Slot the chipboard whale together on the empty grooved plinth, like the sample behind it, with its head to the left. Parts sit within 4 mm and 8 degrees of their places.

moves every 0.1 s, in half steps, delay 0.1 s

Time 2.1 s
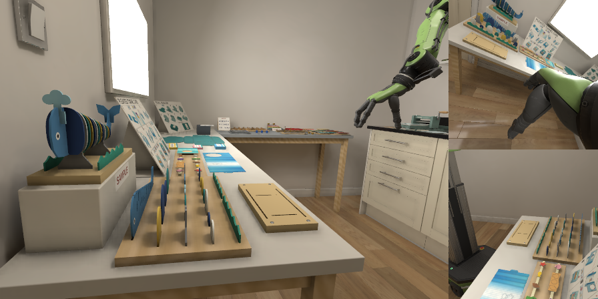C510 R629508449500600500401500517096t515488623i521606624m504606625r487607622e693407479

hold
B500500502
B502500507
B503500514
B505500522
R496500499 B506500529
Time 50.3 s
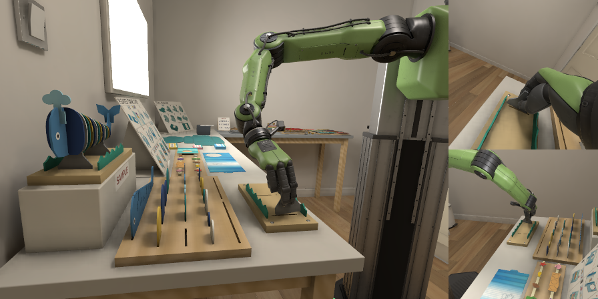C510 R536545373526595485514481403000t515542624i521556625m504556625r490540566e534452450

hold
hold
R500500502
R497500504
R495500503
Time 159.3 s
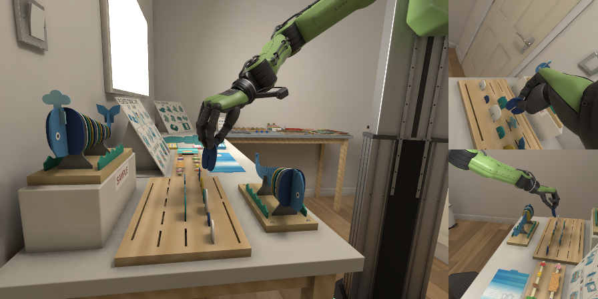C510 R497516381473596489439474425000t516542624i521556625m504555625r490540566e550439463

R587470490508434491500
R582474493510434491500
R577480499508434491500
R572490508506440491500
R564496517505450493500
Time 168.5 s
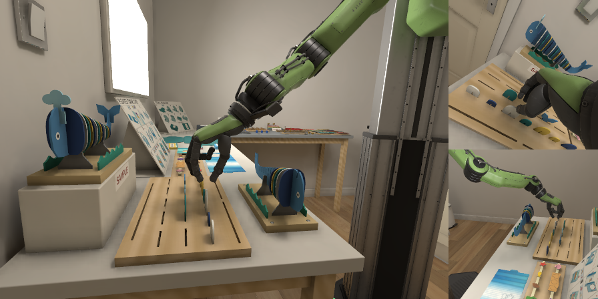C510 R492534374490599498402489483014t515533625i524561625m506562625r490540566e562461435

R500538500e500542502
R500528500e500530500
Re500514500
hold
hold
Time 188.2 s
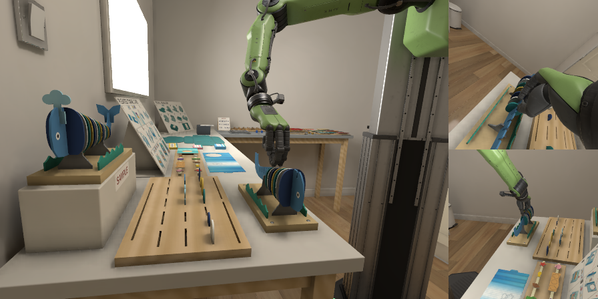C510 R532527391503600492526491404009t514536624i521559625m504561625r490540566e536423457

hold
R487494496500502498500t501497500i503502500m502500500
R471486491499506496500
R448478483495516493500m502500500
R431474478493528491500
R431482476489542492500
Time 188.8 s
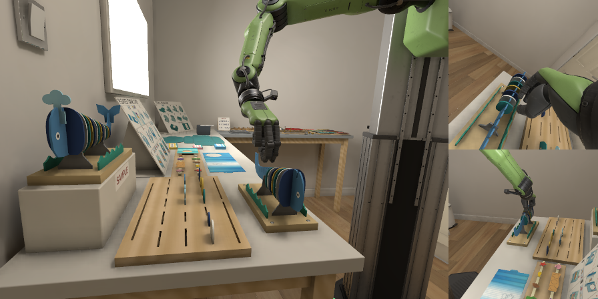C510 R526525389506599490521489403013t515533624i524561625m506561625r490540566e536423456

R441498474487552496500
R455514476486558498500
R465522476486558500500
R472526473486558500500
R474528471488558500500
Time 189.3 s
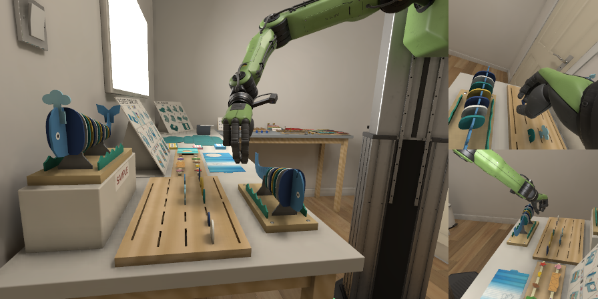C510 R511525382502597475470477407013t515533624i524561625m506561625r490540566e541434463

R475528469490558500500
R473528465490558498500
R472528461490558496500
R470526459493558495500
R467524454497558491500
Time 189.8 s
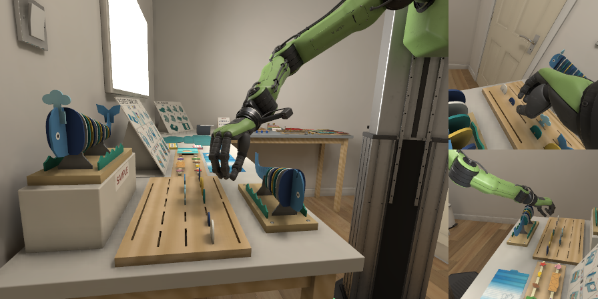C510 R503533373489594469426471439013t515533624i524561625m506561625r490540566e551457463

R465520452498558489500
R469512454500550488500
R474504461502540488500
R480500474501528492500
R486498486501518494500
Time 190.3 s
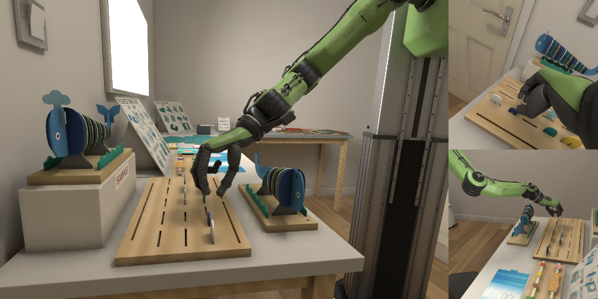C510 R496537361486596474405480477013t515533624i524561625m506561625r490540566e560473444

R493498495501510496500
hold
hold
R500498500500500500500
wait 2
R500504500
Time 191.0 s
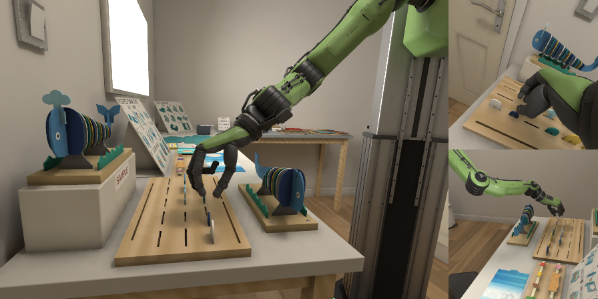C510 R495537360487596476403483484013t515533624i524561625m506561625r490540566e560474438

R500518500e500518500
R500534500e500536500
R500546500e500544500
R500546500e500544498
R502540500e500542502
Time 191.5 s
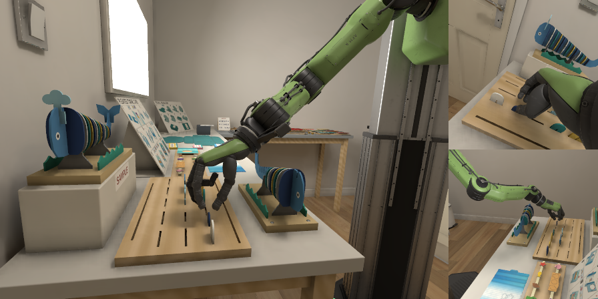C510 R494545360487596476403483484013t515533624i524561625m506561625r490540566e560480438

R502524500e497530504
R500508500
hold
hold
hold
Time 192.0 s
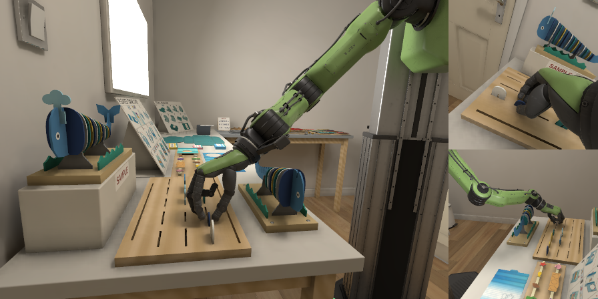C510 R494549360487596476403482484013t515533624i524561625m506561625r490540566e560486438

Rt500503500i499498500m499497500
Rt500504500
Rt500504500i499498500
Rt501505500i499498500m499497500
Rt501506499i499498500m499497500
Rt501506499i499497500m499496499
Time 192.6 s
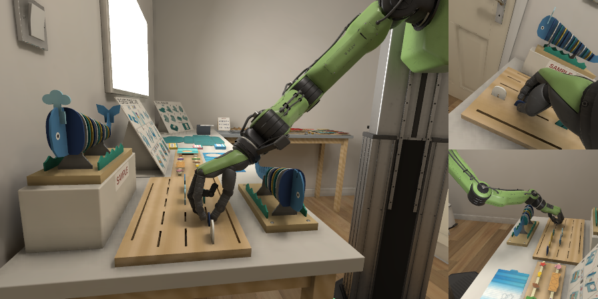C510 R494549360487596476403483484006t515537624i522559625m505558625r490540566e560486438

Ri499497499m500496498
Rt501506498i499496499m500495498
Rt501509497i499495498
Rt501510496
Rt501511496i500495498m500495497
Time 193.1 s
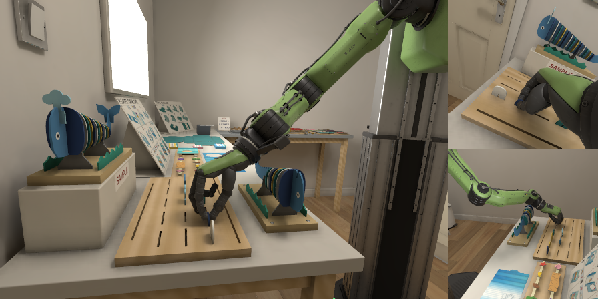C510 R495549360487596476403483484000t516541624i521556625m504555625r490540566e560486438

hold
R500498500t500510496
R500490500e500490500
R500474500e500474500
R500458500e498460502
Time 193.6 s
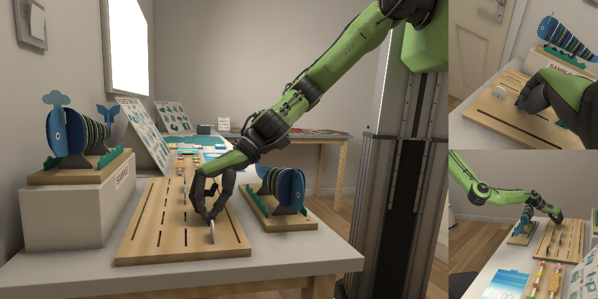C510 R495548360487596476403483484000t515541623i521555624m503554624r490540566e560486438

R500446500e497454504
R500444502e497452506
R500448502e497452504
R500458500e500456498
R500472498e503464494
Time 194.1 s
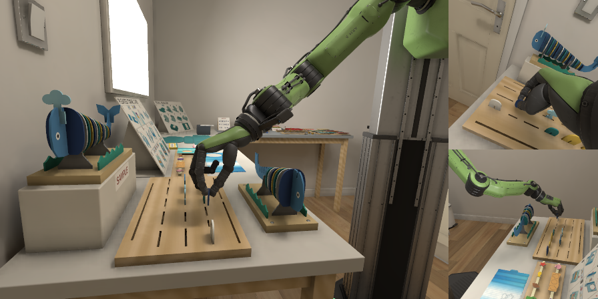C510 R495535360486596476403482484000t515541623i521556624m504554624r490540566e560474439

hold
R500498500
hold
hold
hold
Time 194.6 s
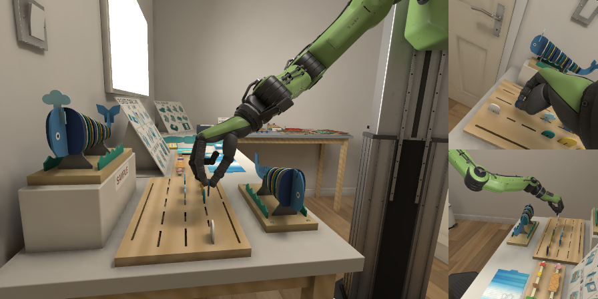C510 R494532360487596476403483484000t515541623i521556624m504554624r490540566e560469438

R510504516499486504500
R521510534496470510500
R531510556496456510500
R538506565496446510500
R541502568499442506500
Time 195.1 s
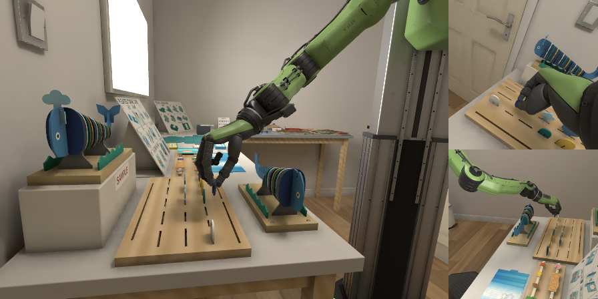C510 R498533367487595472409477466000t515541623i521556625m504554624r490540566e559466450

R544498566501440504500
R542494564502440500500
R540490563502440498500
R538484565505440497500
R536480565505440497500
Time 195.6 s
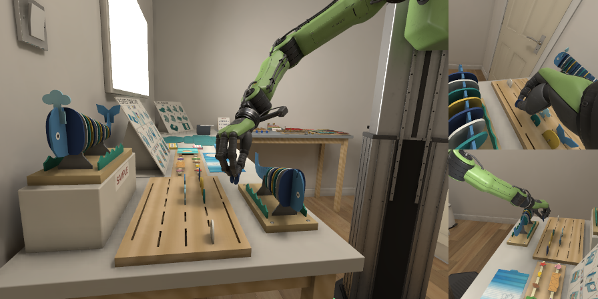C510 R509532384500595469441475423000t515541623i521556624m504554624r490540566e551448467

R536476565505440495500
R536472565507440495500
R536470567507440495500
R537472569505442495500
R536478567505448497500
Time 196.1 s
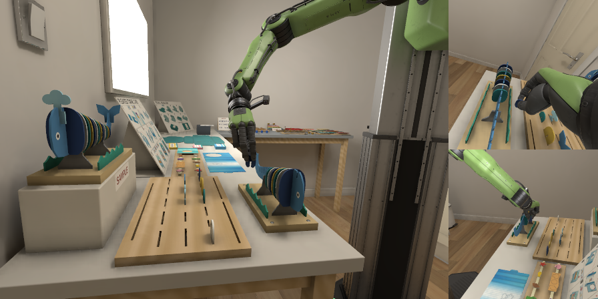C510 R519526402519596479490481402000t515541623i521556624m504554624r490540566e543431468

R531484558505458497500
R523490542504470499500
R516494527502480498500
R510496514
R503498507502496500500
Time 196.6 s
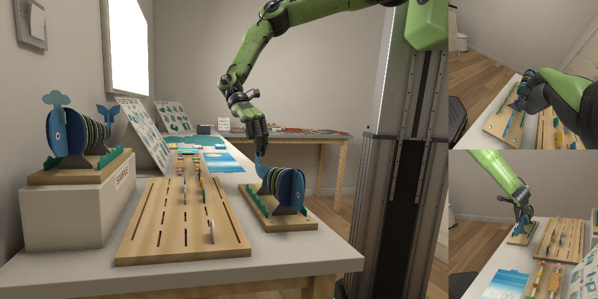C510 R527523416526596490523484404000t515541623i521556624m504554624r490540566e540423465

R502498502
R502498500500498500500
hold
hold
hold
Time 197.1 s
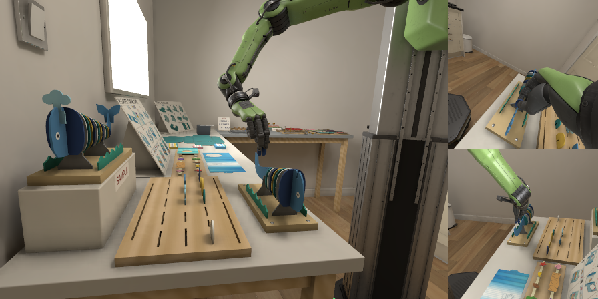C510 R527523417527596491526484405000t515541623i521556624m504554624r490540566e540422465

R502500498
R502500498502500500500
R502500498
hold
hold
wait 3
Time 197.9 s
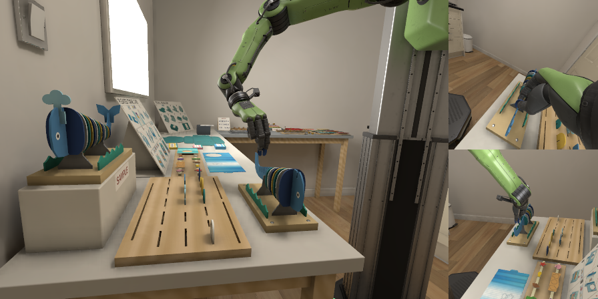C510 R528523416527596492526485405000t515541623i521556624m504554624r490540566e540422465

R498500500500500502500
hold
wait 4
R502504500
R502516500e500516500
R500534500e500532500
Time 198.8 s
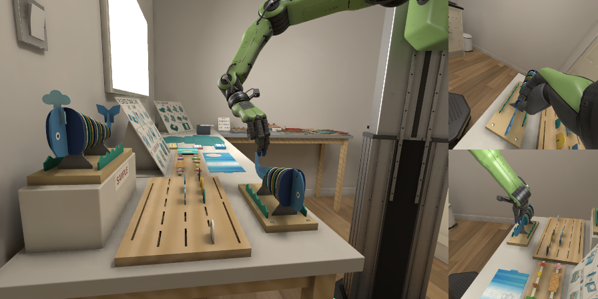C510 R528523416526596492526485405000t515541623i521556624m504554624r490540566e540422465

R498546500e500544500
R498548498e500546500
R498540498e498540498
R500524500e498524498
hold
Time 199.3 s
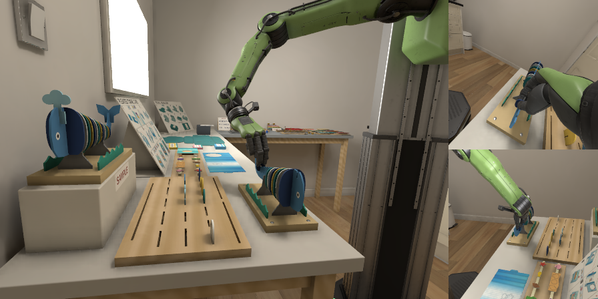C510 R527534416526596492526485405000t515541623i521556624m504554624r490540566e540433465

R502498500
hold
hold
hold
Rt499498500i499502500m500503500
Rt499497500
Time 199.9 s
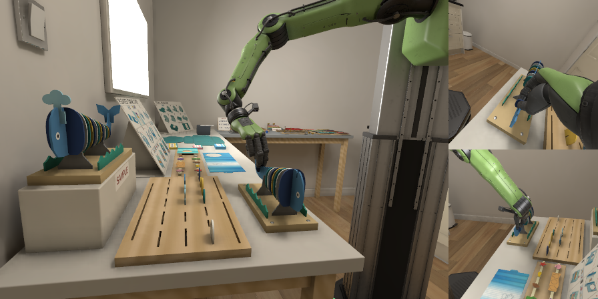C510 R527535416526596492526485405000t515541623i521556625m504554624r490540566e540434465

Rt499496500i499502500m501503500
Ri500502500m500503500
Rt500501500i501502500
Rt500503500i501502500m499503500
Rt501504500i501502500
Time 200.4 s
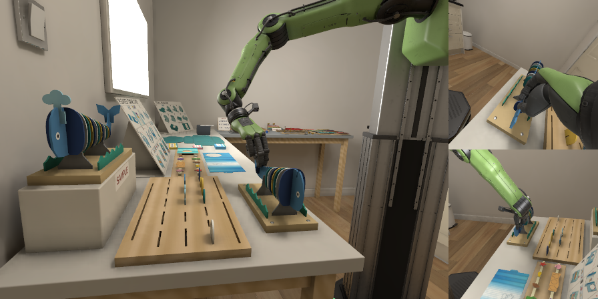C510 R528535416526596492526485405005t515539623i521559624m504559624r490540566e540434465

Rt501504500m500501500
Rt500501500
Rt499499500
Rt499498500
Rt499498500
